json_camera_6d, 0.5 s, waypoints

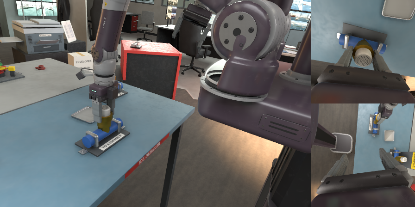R 120 -245 816, -41 91 6, -90 -42 10, 94. L -182 40 756, -11 89 43, 46 -34 82, 58. Base. Camera 490, 11 -89 -44
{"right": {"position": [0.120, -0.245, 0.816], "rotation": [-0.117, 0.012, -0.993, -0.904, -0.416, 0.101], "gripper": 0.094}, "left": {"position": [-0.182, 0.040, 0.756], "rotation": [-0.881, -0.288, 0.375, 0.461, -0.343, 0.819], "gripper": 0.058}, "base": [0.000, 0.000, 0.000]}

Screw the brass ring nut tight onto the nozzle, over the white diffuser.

{"right": {"position": [0.120, -0.245, 0.816], "rotation": [-0.117, 0.013, -0.993, -0.904, -0.416, 0.101], "gripper": 0.094}, "left": {"position": [-0.183, 0.040, 0.755], "rotation": [-0.882, -0.286, 0.374, 0.459, -0.343, 0.820], "gripper": 0.073}, "base": [0.000, 0.000, 0.000]}
